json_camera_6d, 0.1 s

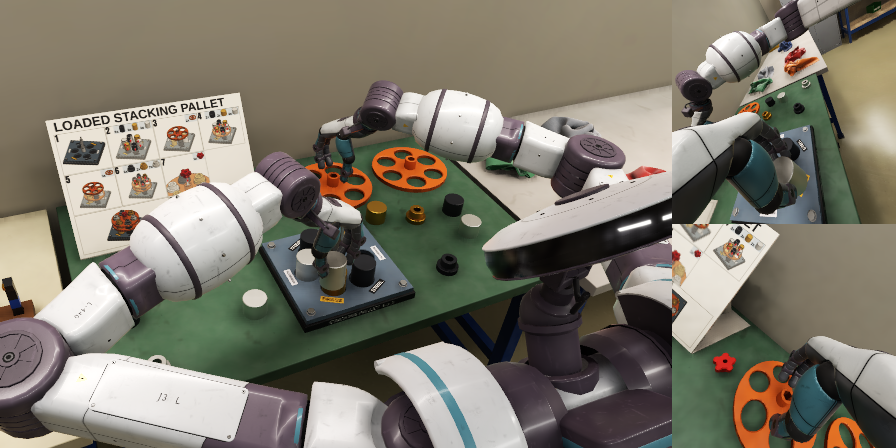R -4 -140 1493, -8 78 62, -61 -53 59, 55, tips 21 20 153, 34 95 155, 9 95 154. L -4 72 1137, -8 78 62, -66 43 -62, 40, tips 22 -29 153, 34 -89 154, 9 -90 154. Base. Camera 921, 8 -77 -63
{"right": {"position": [-0.004, -0.140, 1.493], "rotation": [-0.791, 0.333, -0.513, -0.607, -0.533, 0.590], "gripper": 0.055, "thumb": [0.021, 0.020, 0.153], "index": [0.034, 0.095, 0.155], "middle": [0.009, 0.095, 0.154]}, "left": {"position": [-0.004, 0.072, 1.137], "rotation": [0.751, 0.456, -0.478, -0.656, 0.428, -0.622], "gripper": 0.040, "thumb": [0.022, -0.029, 0.153], "index": [0.034, -0.089, 0.154], "middle": [0.009, -0.090, 0.154]}, "base": [0.000, 0.000, 0.000]}

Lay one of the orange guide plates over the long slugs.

{"right": {"position": [-0.006, -0.150, 1.525], "rotation": [-0.792, 0.333, -0.511, -0.604, -0.543, 0.583], "gripper": 0.055, "thumb": [0.021, 0.021, 0.153], "index": [0.034, 0.096, 0.155], "middle": [0.009, 0.095, 0.155]}, "left": {"position": [0.033, 0.038, 1.154], "rotation": [0.759, 0.455, -0.466, -0.646, 0.442, -0.622], "gripper": 0.026, "thumb": [0.024, -0.059, 0.144], "index": [0.032, -0.073, 0.150], "middle": [0.009, -0.073, 0.149]}, "base": [0.000, 0.000, 0.000]}
